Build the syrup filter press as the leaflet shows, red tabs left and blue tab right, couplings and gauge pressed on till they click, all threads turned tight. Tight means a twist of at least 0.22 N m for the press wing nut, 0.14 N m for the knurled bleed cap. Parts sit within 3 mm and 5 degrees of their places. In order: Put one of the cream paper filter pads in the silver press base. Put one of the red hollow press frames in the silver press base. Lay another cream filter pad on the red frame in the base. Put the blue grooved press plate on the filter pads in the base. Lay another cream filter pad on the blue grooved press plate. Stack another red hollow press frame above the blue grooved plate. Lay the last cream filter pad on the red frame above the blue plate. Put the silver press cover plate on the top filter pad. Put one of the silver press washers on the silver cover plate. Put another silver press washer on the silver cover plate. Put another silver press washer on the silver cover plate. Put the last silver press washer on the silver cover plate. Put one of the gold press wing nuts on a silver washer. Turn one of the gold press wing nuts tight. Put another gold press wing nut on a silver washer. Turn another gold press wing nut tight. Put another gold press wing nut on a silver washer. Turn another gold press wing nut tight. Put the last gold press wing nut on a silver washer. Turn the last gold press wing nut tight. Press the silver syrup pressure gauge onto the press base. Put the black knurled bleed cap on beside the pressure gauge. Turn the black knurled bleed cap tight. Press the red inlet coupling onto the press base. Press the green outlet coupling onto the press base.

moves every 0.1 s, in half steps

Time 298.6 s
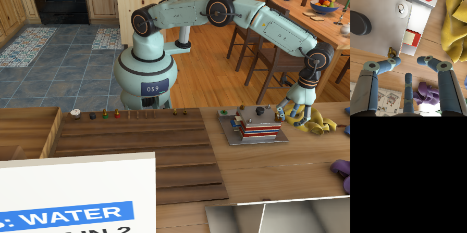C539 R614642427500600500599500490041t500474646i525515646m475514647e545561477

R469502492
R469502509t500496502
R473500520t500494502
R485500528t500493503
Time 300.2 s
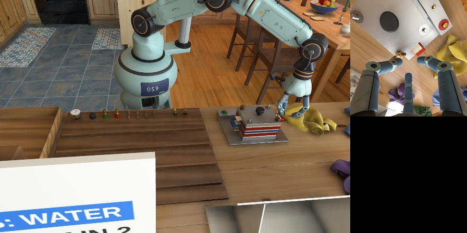C539 R610637433500600500590500544039t500477645i525515646m475514647e541549480

Rt500495502
Rt500494502
hold
R497500500500494500500
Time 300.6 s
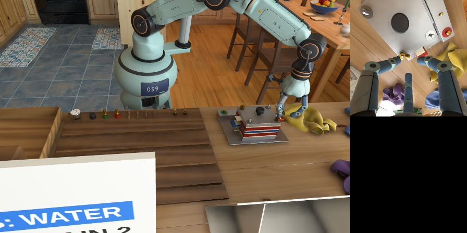C539 R609637433500600500586500551042t500471647i525515646m475514647e541548480

R480500493500464500500
R468500487500440500500
R477500491500456500500
hold
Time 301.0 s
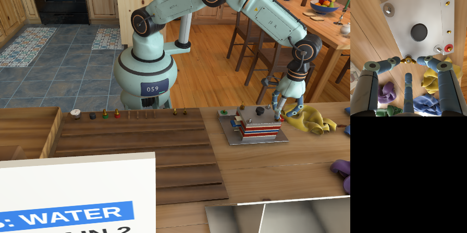C539 R604637431500600500567500575042t500471647i525515646m475514647e538545480

R500500500500498500500
hold
R500500500500494500500
R500502500500462500500
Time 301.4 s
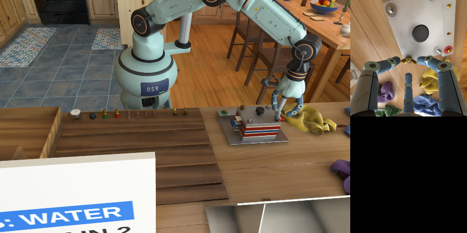C539 R604637431500600500564500577042t500471647i525515646m475514647e538545480

R500506500500426500500
R500506500500410500500
R500506500500408500500
R500506500498408499500
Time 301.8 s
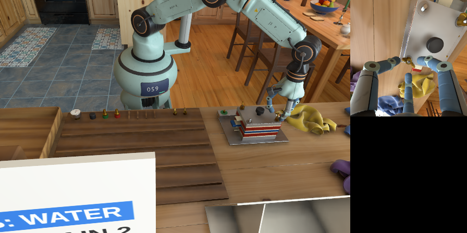C539 R604638431500600500508500600042t500471647i525515646m475514647e538546479

R500508500498414499500
R500520500500446500500
R500532500
R500524500500498500500
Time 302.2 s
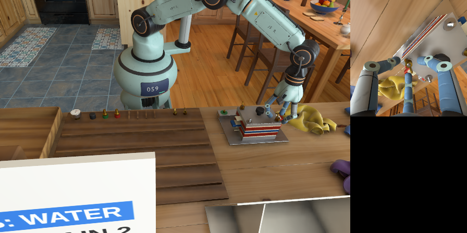C539 R604642431500600500467500594042t500471647i525515646m475514647e539548479

hold
hold
hold
Rt500506500i496498501m505498500
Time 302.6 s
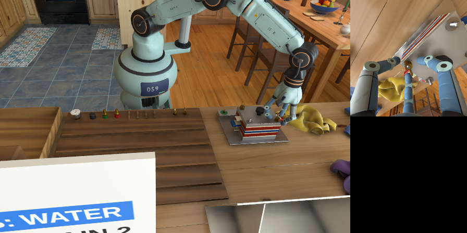C539 R604643431500600500467500594042t500471647i525515646m475514647e539548479

hold
Rt500506500i496497500m505497500
Rt500506500i495497500m505497500
Rt500506500i495497500m505497500
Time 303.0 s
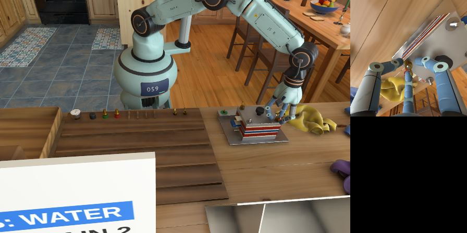C539 R604643431500600500467500594028t500479647i520512647m481511647e539548479

Rt500506500i495497500m505497500
Rt500506500i494497500m505497500
Rt500506499i494497499m500500499
Rt500506499i494497499
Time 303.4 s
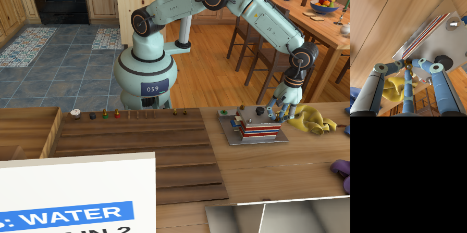C539 R604643431500600500467500594017t500486647i514508647m483509647e539548479

Rt500501499i495497499
Rt500504498i496497498m507497498
Rt500508496i491494495m513493495
R500500500500508500500t500510495i489493493m514492494
R500500500500544500500t500510495m511496495
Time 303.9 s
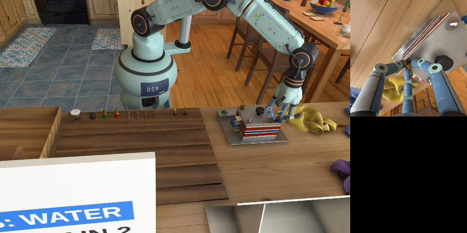C539 R604644431500600500470500595012t500487646i513507647m487506645e539548479

R499500502500584500500t500510495i488493493
R499498502500602500500t500511495i485494492m509495496
R499498502502608501500t500512494i483493491m509494495
R499500502502608501500t500513493i481493489m510493494
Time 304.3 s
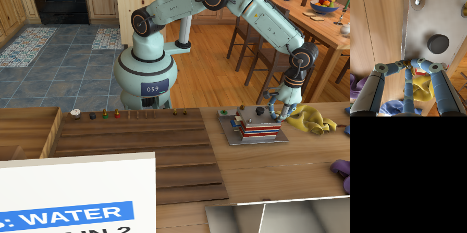C539 R604644430500600500539500592012t500487646i514506647m489507645e539548479

R499500502500608500500
R498498503500608500500m509493495
R498498503502608501500m507493495
R498498506502610501500
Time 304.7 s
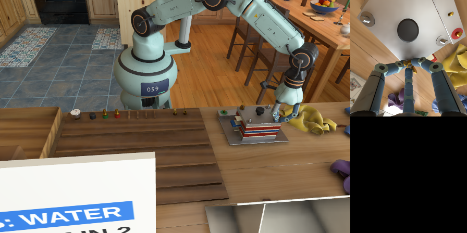C539 R604644430500600500593500537011t500488646i517506647m491505644e539548478

R499498509502610501500i480492490m510494494
R501498508502608501500
R503498510500610500500
R505498511500610500500
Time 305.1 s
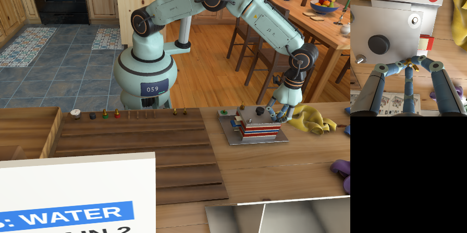C539 R603644429500600500591500458010t500488646i520503648m495504642e539548478

R506498512500602500500
R509500511500564500500
R512500511500526500500
hold
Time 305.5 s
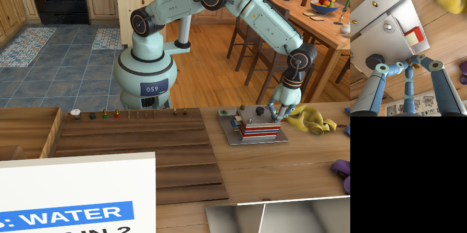C539 R602644429500600501561500421009t500491645i521501648m495504642e539548478

hold
R513498509497470500500t500505498i488497495m503498498
R515498510497434500500t500501500i499500500m500500501
R512500511497420500500t500498500i502501500m498501500
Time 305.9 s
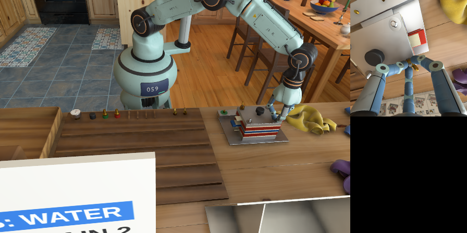C539 R603643430500600500579500438009t500490646i520503647m493504643e539548478

R507498510500424500500t500496499i506501500m499503499
R505494506500452500500t500488500i508506500m493507500
R504488505500482500500t500486501i502507500m490510502
R500468507t500487501i498507499m488509503
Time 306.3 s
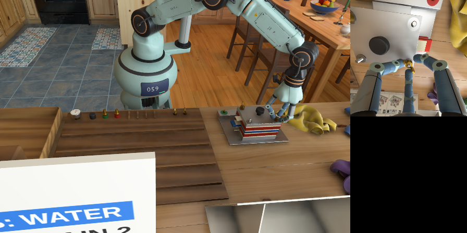C539 R604642430500600500595500470027t500479646i526507647m486509644e539547479

R490452507500498500500t500491500i496505499m493504502
R458456514500494500500t500497500m497500501
R426468524500490500500t500502501m500499501
R402482533500488500500t500504501
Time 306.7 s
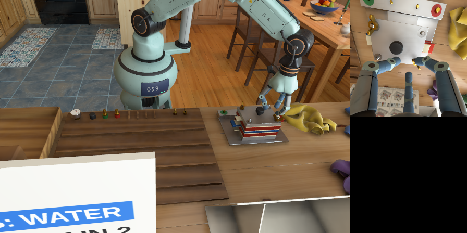C539 R595633434500600500597500474036t500472646i522512647m479513646e532535482

R387494537500488500500
R380500540502486501500
R382502541502486501500
R385508541500486503500
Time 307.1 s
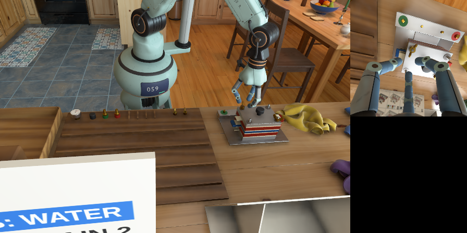C539 R570633442501600500599499485033t500475647i522512647m479512647e516519488

R383518539500486503500
R386532539500486503500
R390542537502486501500
R393548536502486501500
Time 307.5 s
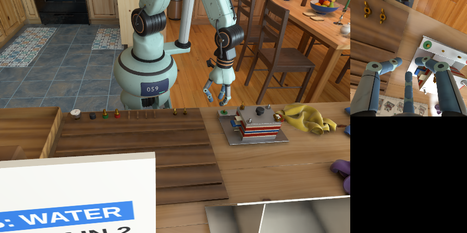C539 R545639451501600500600499495033t500475647i522512647m479512647e505511492

R393548536500488503500
R392548538499488502500
R393548536499486502500
R405544533500488503500
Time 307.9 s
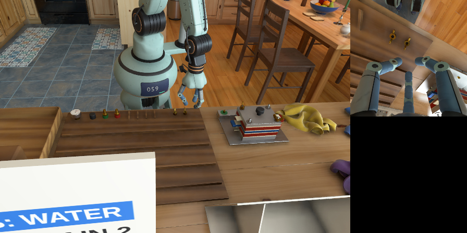C539 R521650459501600500600499506033t500475647i522512647m479512647e499510491

R420538526500490503500
R440530521500492500500
R463522513500496500500
R481512506
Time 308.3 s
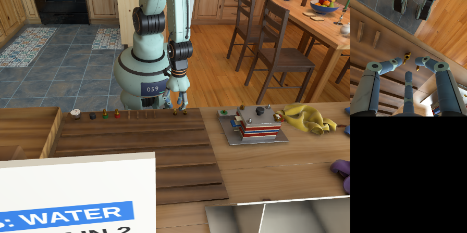C539 R508657464501600500599499511033t500475647i522512647m479512647e496511487

hold
hold
hold
R501520498
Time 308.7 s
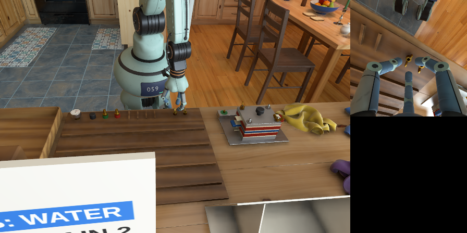C539 R507658464500600500599500511033t500475647i522512647m479512647e496512486

R501538498500498500500
R502542497
R501534498
R500518500
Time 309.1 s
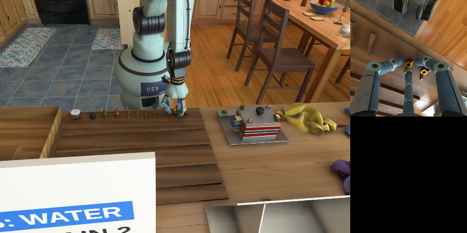C539 R507666464500600500599500512033t500475647i522512647m479512647e500518479

R499504502
hold
R500500500
Rt500506500i495498500m504497500
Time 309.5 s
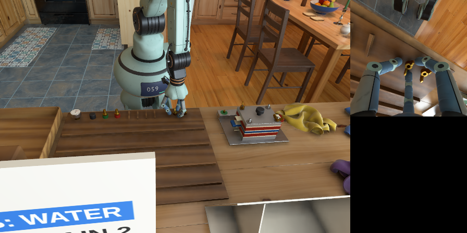C539 R507666464500600500599500512033t500475647i522512647m479512647e500518478

hold
Rt500506500m504497500
Rt500506500i495498500m504498500
Rt500506500i496498500m504498500
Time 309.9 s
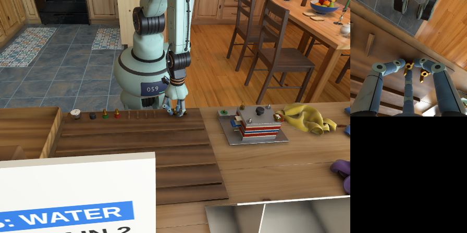C539 R507666464500600500599500512020t500484647i516509647m484509647e500518478

Rt500506500i496497500m505498500
Rt500501500i495497500m505497500
Rt500500499m500500499
Ri494496499
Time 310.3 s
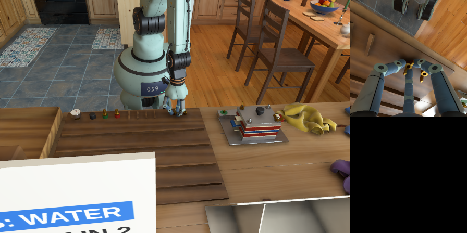C539 R507666464500600500599500512015t500484647i513508648m487508647e500518478

Rt500504499i497498499m502498499
Rt500508497i495496496m507495497
Rt500511496i492495495m512492495
R500498500t500509496i493495496m510493495
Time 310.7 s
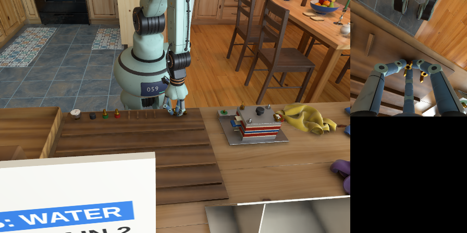C539 R507666464500600500599500512012t500486647i511507646m488509647e500518478

R500480500i494496497
R504458498
R521446491m508492495
R544442477500498500500
